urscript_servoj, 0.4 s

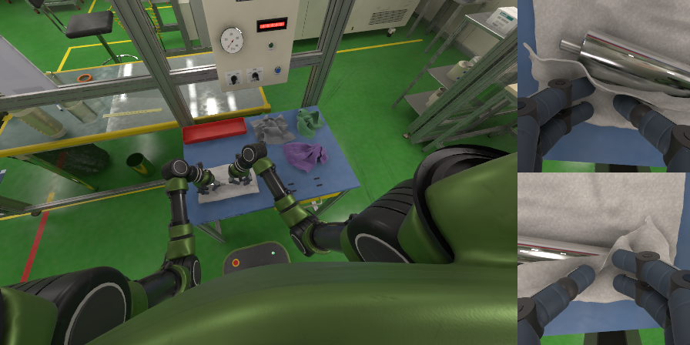R joints -19 4 103 37 -91 116, 462 -17 858, 0 0 -100, -1 -100 0, 14, tips 0 -16 145, 12 15 147, -12 15 147. L joints -2 1 106 41 -101 102, 462 135 851, 0 0 -100, 0 -100 0, 15, tips 0 17 146, 12 -15 147, -12 -15 147. Torso joints 648. Base. Camera 95 -15 1635, 45 -11 -88, -23 -97 0
servoj([-0.3380, 0.0730, 1.7936, 0.6470, -1.5885, 2.0230]) # right
rq_move(227) # right
set_thumb([0.000, -0.016, 0.145]) # right
set_index([0.012, 0.015, 0.147]) # right
set_middle([-0.012, 0.015, 0.147]) # right
servoj([-0.0389, 0.0105, 1.8429, 0.7155, -1.7609, 1.7856]) # left
rq_move(225) # left
set_thumb([0.000, 0.017, 0.146]) # left
set_index([0.012, -0.015, 0.147]) # left
set_middle([-0.012, -0.015, 0.147]) # left
set_torso([0.648])
set_base([0.000, 0.000, 0.0000])

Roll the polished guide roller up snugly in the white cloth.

servoj([-0.3259, 0.1120, 1.7420, 0.6487, -1.5861, 2.0051]) # right
rq_move(224) # right
set_thumb([0.000, -0.018, 0.146]) # right
servoj([-0.0369, 0.0513, 1.7889, 0.7144, -1.7522, 1.7754]) # left
rq_move(226) # left
set_thumb([0.000, 0.016, 0.146]) # left
set_index([0.012, -0.016, 0.147]) # left
set_middle([-0.012, -0.016, 0.147]) # left
set_base([0.000, 0.000, 0.0001])
